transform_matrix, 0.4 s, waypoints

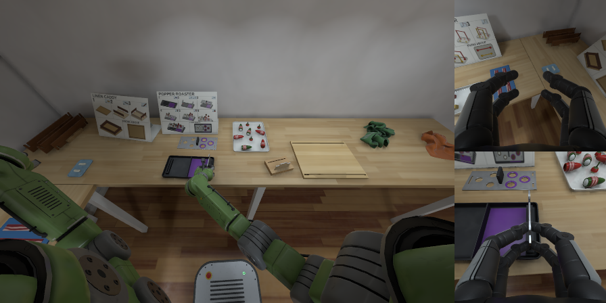R 601 86 71, 76 -9 -64, -9 -100 2, 0, tips 18 -7 145, 18 6 146, -18 6 146, -18 -7 146. L 414 682 378, 35 74 -58, 91 -43 0, 40, tips 18 28 147, 18 -28 147, -18 -28 147, -18 28 147. Base. Camera 110 -1 798, 65 -3 -76, -5 -100 0
right matrix: 0.643 -0.095 0.760 0.601 -0.046 -0.995 -0.085 0.086 0.765 0.020 -0.644 0.071; gripper: 0.000; thumb: 0.018 -0.007 0.145; index: 0.018 0.006 0.146; middle: -0.018 0.006 0.146; ring: -0.018 -0.007 0.146
left matrix: 0.244 0.905 0.348 0.414 0.522 -0.425 0.740 0.682 0.817 0.001 -0.576 0.378; gripper: 0.040; thumb: 0.018 0.028 0.147; index: 0.018 -0.028 0.147; middle: -0.018 -0.028 0.147; ring: -0.018 0.028 0.147
base: 0.000 0.000 0.000

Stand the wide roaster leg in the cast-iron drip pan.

right matrix: 0.644 -0.094 0.759 0.601 -0.045 -0.995 -0.086 0.086 0.764 0.021 -0.645 0.059; gripper: 0.001; thumb: 0.018 0.023 0.125; index: 0.018 -0.036 0.112; middle: -0.018 -0.035 0.113; ring: -0.018 0.036 0.113
